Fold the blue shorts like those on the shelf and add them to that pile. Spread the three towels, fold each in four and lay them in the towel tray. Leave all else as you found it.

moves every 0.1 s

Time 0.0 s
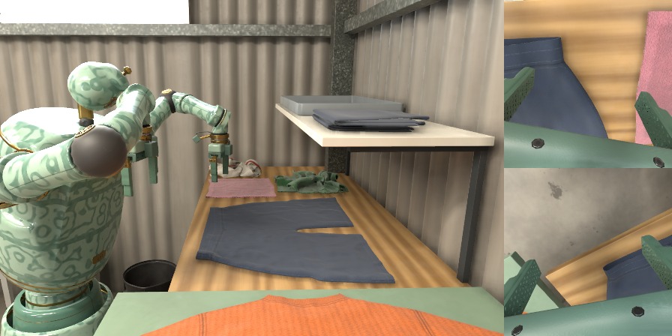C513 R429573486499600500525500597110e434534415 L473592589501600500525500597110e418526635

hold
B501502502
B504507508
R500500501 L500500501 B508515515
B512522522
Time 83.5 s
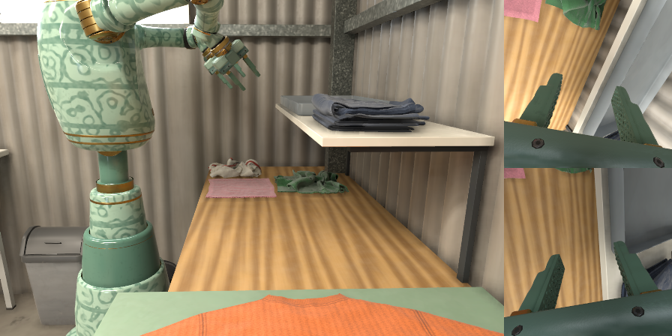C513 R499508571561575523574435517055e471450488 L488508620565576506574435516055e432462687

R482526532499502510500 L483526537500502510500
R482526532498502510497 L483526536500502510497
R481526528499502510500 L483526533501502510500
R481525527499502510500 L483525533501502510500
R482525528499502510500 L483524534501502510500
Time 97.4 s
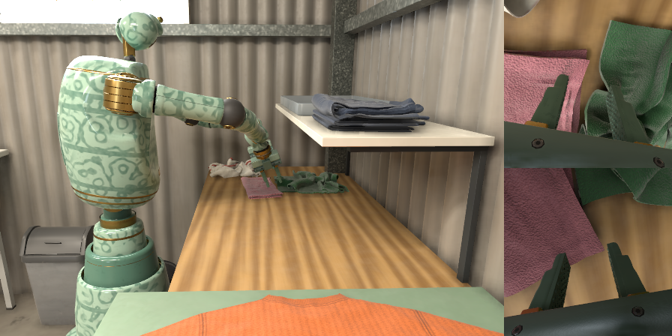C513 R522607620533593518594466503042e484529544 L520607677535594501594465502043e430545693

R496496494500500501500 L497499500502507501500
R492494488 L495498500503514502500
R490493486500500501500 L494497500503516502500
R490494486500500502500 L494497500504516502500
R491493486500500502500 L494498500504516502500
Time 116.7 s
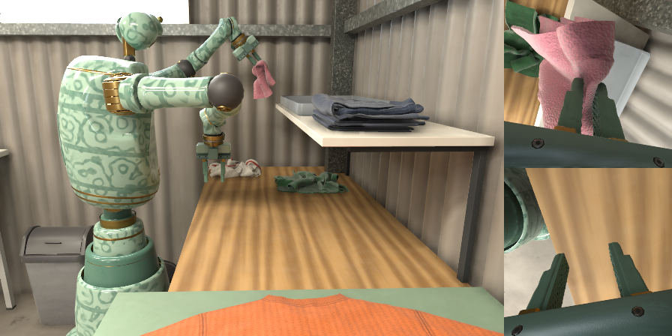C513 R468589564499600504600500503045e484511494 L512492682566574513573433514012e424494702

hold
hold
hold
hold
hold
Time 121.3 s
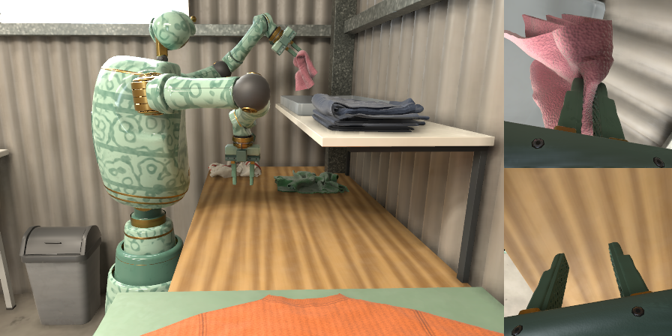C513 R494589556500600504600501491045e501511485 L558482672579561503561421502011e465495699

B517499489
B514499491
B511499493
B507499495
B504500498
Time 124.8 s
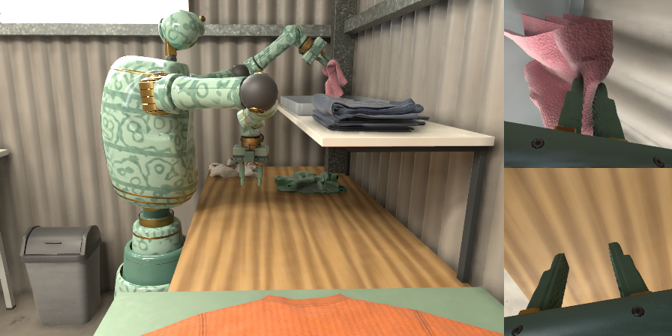C513 R500589554500600504599500488045e505511482 L589491674580560502560420502011e487499688

hold
hold
hold
hold
hold
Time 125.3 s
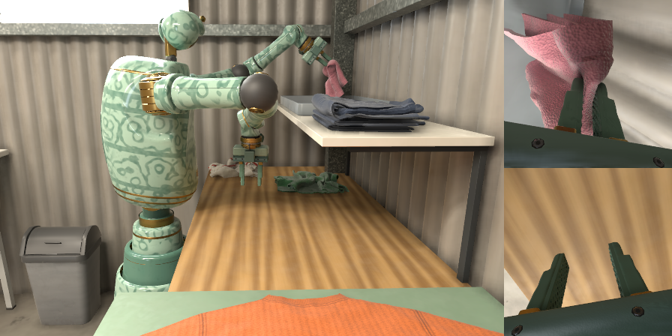C513 R500589554500600504599500488045e505511482 L589491674580560502560420502011e487499688

hold
hold
hold
hold
hold
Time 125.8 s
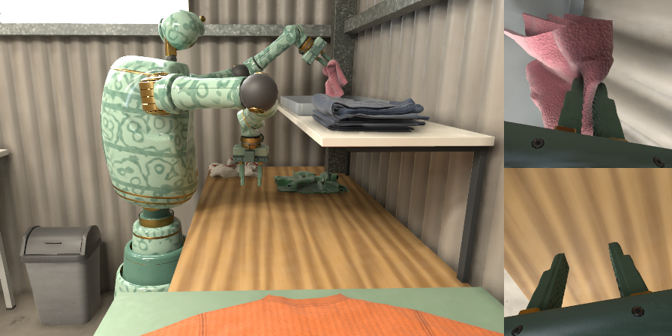C513 R500589554500600504599500488045e505511482 L589491674580560502560420502011e487499688

hold
hold
hold
hold
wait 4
L499505500
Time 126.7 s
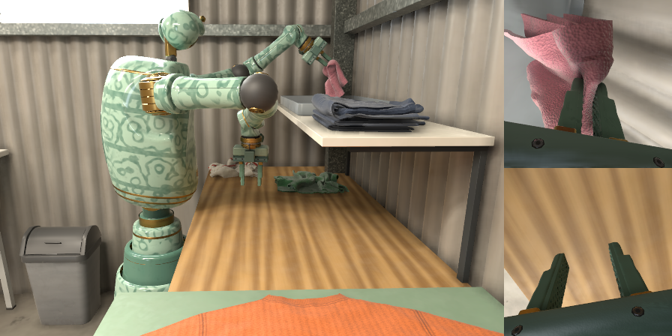C513 R500589554500600504599500488045e505511482 L589491674580560502560420502011e487499688

L499511500500500501500
L499514500
L498513499501501501500
L493512499501501502500
L487510499500500502500
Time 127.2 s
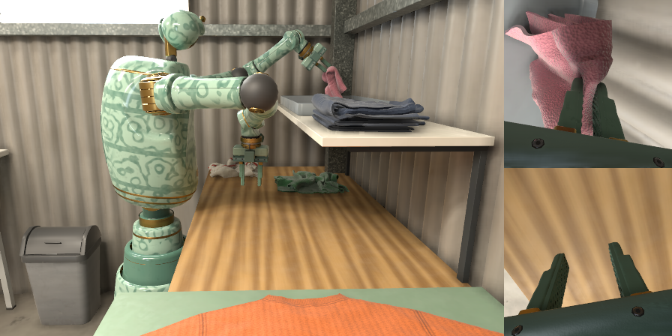C513 R500589554500600504599501488045e505511482 L588498674578562502562422501011e486503690

L484510500500500503500
L484510500500501504500
L485510499500501503500
L485510500500500503500
L484510500500500504500
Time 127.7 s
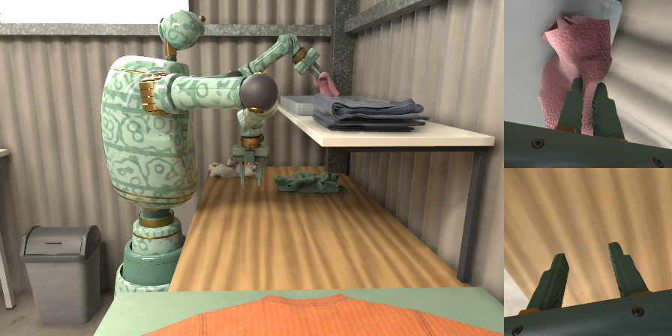C513 R500589554500600504599501488045e505511482 L580504674576565502565424502011e481506696

L484509500500500504500
L485508499500500503500
L486508499500501503500
L486509500500501504500
L485509500500500504500
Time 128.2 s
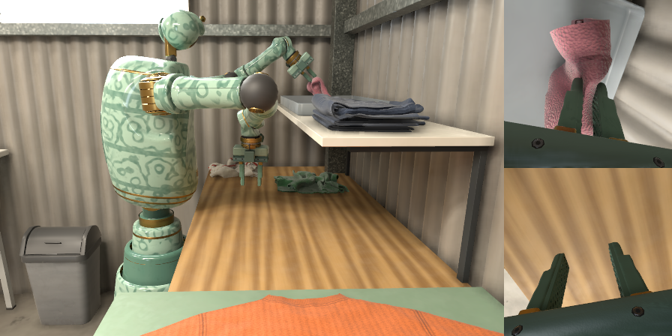C513 R500589554500600504599501488045e505511482 L572509674571570502570429502011e476508701

L485509500501500504500
L485509499500500504500
L486509500500500503500
L488510500500500503500
L488510500500500503500
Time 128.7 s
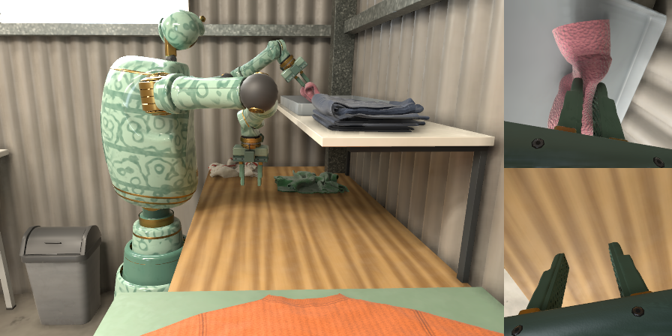C513 R500589554500600504599500488045e505511482 L565514674568573502573432502011e472509704

L488509499500500503500
L488509499500501503500
L489509500500501503500
L493506500
hold
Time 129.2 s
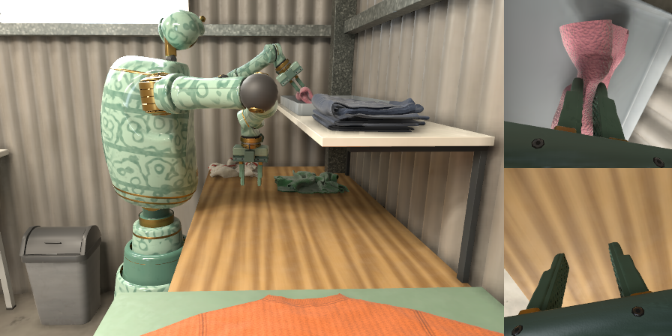C513 R500589554500600504599500488045e505511482 L559519674565576502576435502011e468511707

L499499500500500501500
hold
L499499500500500501500
L500500499
L501503499500500503500
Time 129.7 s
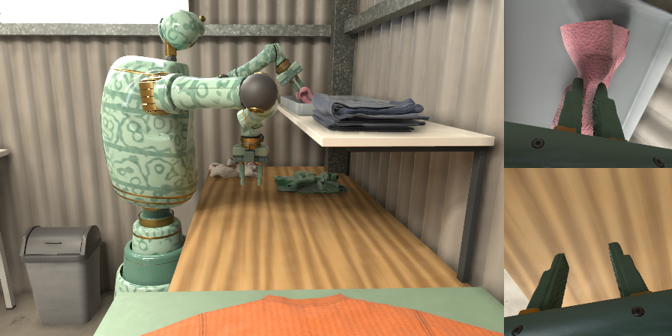C513 R500589554500600504599500488045e505511482 L559519674565576502576435502011e468511707

L503507500500500505500
L504509500500500506500
L504509500500500507500
L504509500500500507500
L504509500500500506500
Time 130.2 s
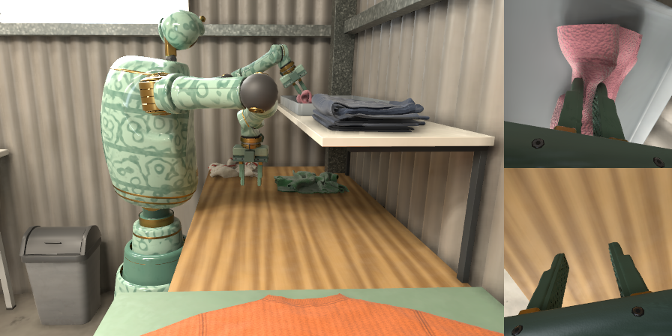C513 R500589554500600504599500488045e505511482 L561524674556583502583444502011e473510704

L503507500500500504500
hold
hold
L498501500500500502510
L498501500500500502519
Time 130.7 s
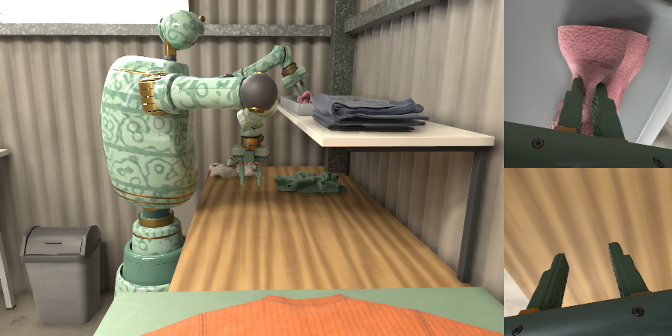C513 R500589554500600504599500488045e505511482 L562526674553585501585447502019e474510703

L498500500
L497499500500500501514
L495499500
L495498500500500501514
L496498500
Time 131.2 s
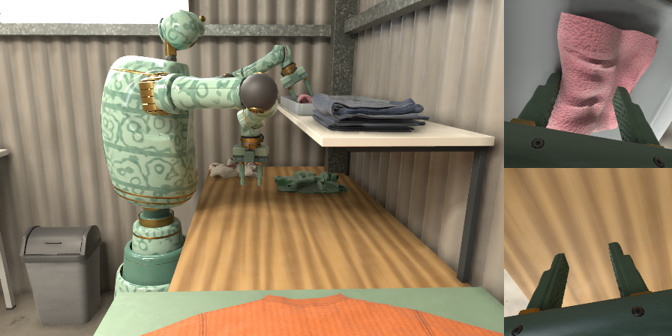C513 R500589554500600504599500488045e505511482 L560526674551586501586449502058e473510703

L495498500500500501500
L492497499
L489496500500500501504
L488496500
L489494500
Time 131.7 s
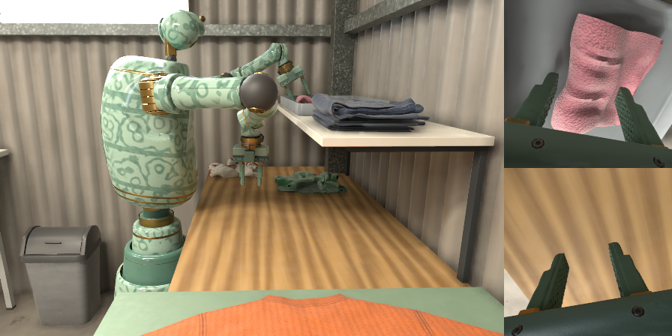C513 R500589554500600504599500488045e505511482 L556524674550587501587450502062e471509705

L490485499500500499500
L492476498500500498500
L493472498500500498500
L492472498500500498497
L483475493500500497500
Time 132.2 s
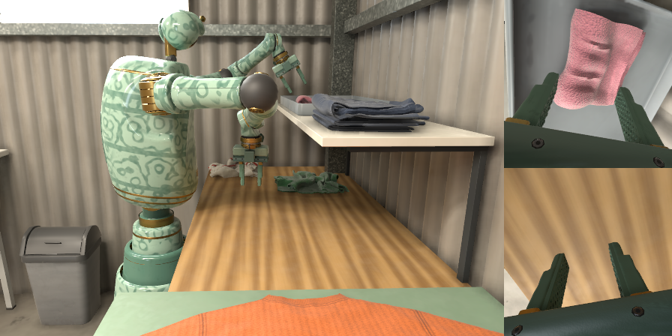C513 R500589554500600504599500488045e505511482 L551512673553585501585447502059e470503705

L473478487500500497500
L467479486500500497500
L467480485500500497497
L468480485500500498500
L470481486500500498500
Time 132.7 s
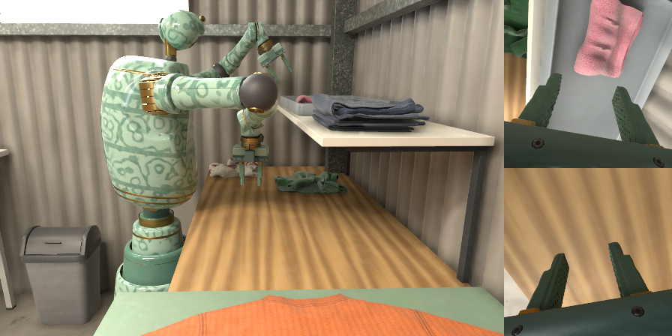C513 R500589554500600504599501488045e505511482 L535500665558581502581442502056e462497708

L481489491
L493497497
hold
hold
L503501501504506500500
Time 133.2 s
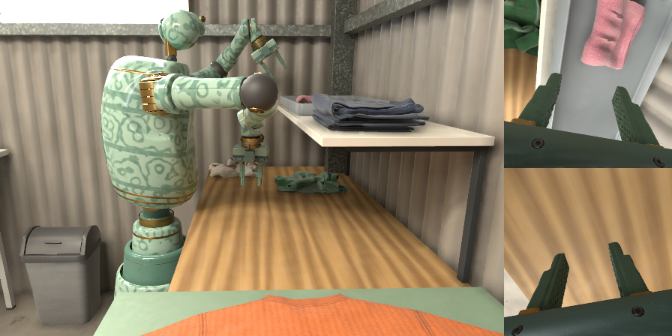C513 R500589554500600504599501488045e505512482 L531498663559581502581441502056e461495708

L507504503509512501500
L509505504510515501500
L509505504510515500503
L508505504510514500500
L507505504510514500503
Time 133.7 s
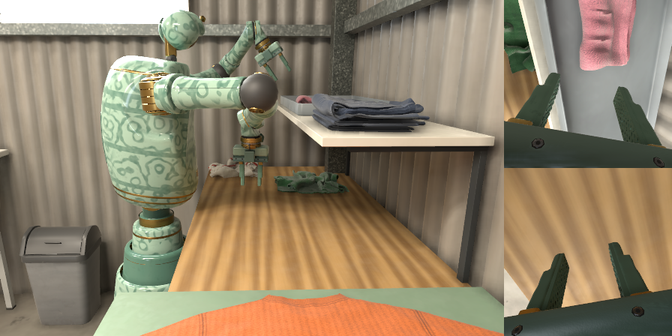C513 R500589554500600504599500488045e505511482 L535500665558581501579444474060e463498708

L508505503510514500500
L508505503510514500500
L508505504510515500500
L508505504510515501500
L508505504510514501500
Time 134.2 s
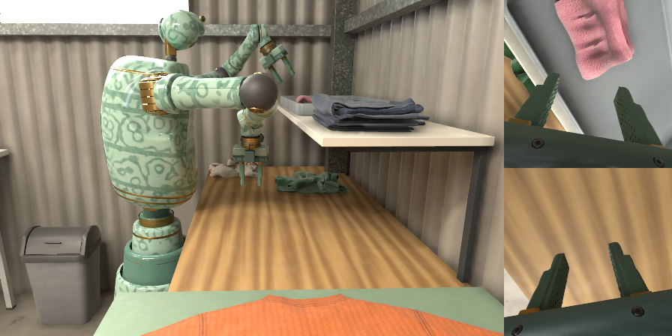C513 R500589554500600504599500488045e505511482 L540504667557582501566455440061e466502707

L508505504510514500503
L508505503510514500500
L508504504510514500500
L508505504510514500500
L508505504510514500500
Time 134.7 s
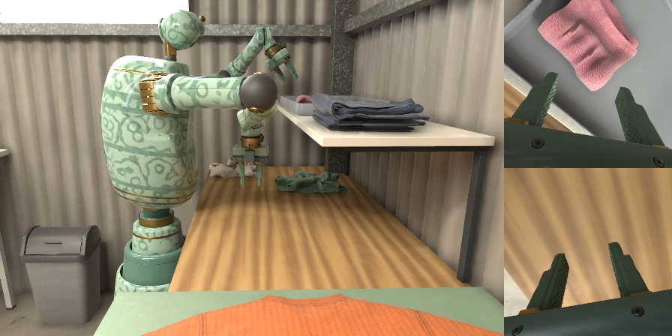C513 R500589554500600504599500488045e505511482 L544506669556583501549467419064e469506706

L509505504510514500500
L509505503510514500503e505504497
L509508503509514501500e502504499
L509511503508513501500e505506497
L509512503508512501500e505510497
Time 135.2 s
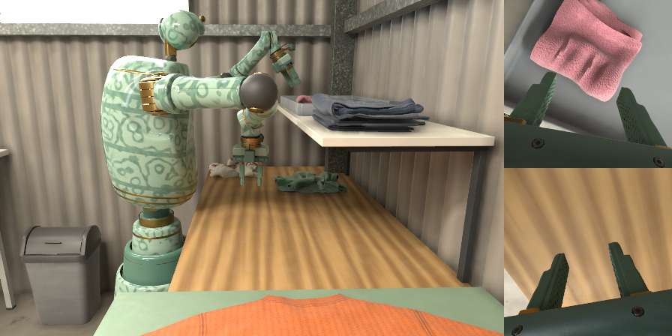C513 R500589554500600504599500488045e505511482 L550511671555583501523486404067e472509704

L510512503508513501500
L510512503508513501500
L509513502508511501500
L507513501505507501500
L504513500
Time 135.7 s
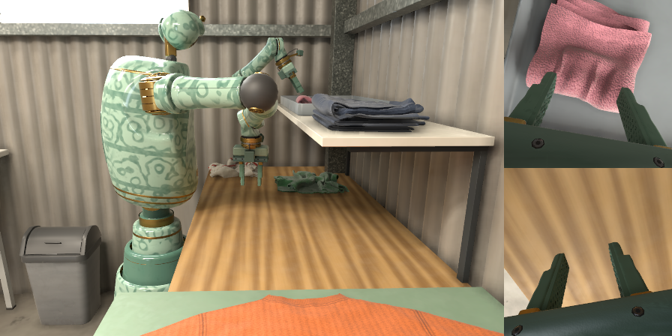C513 R500589554500600504599500488045e505511482 L555519673553585501503500400067e475514702

L502513500
L502512501
L502513500
L503512500500500500497
L504508500500500500509
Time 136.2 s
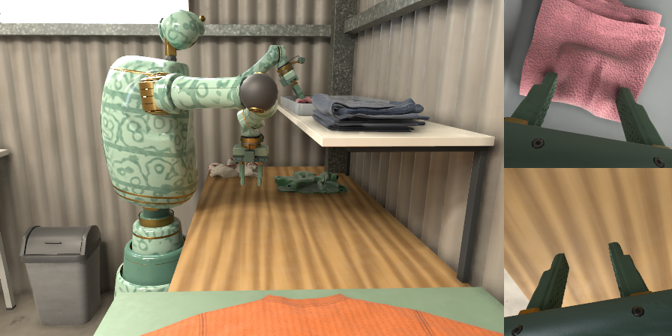C513 R500589554500600504599500488045e505511482 L557526673553585501502500400064e474518702

L505503500
L506502499
L506500500
L503491500
L499480500
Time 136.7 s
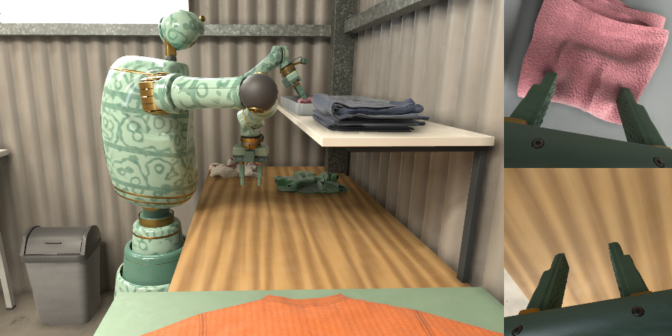C513 R500589554500600504599500488045e505511482 L559526673553585501503500400066e476518701

L496475500
L493474499500500499497
L483478496
L471482493
L465483492500500499500
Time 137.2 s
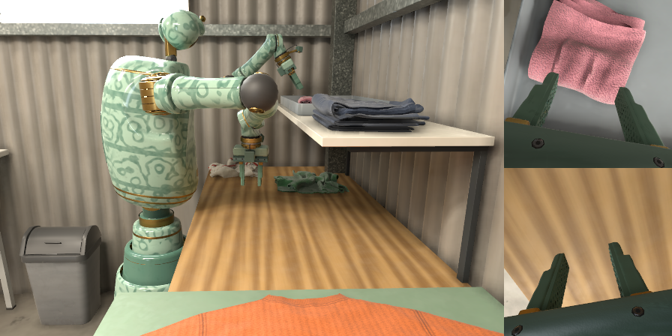C513 R500589554500600504599501488045e505511482 L552513671554584501503500400063e474511703

L464483492500500499500
L465483492
L465483492500500500497
L465483492500500499500
L467485492
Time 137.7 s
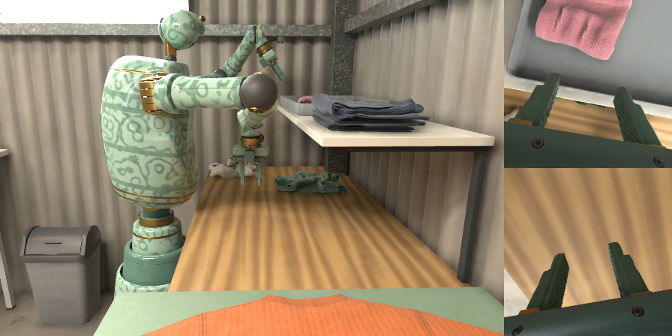C513 R500589554500600504599501488045e505511482 L533504667556583502503500400060e464503708

L479491495
hold
hold
hold
hold
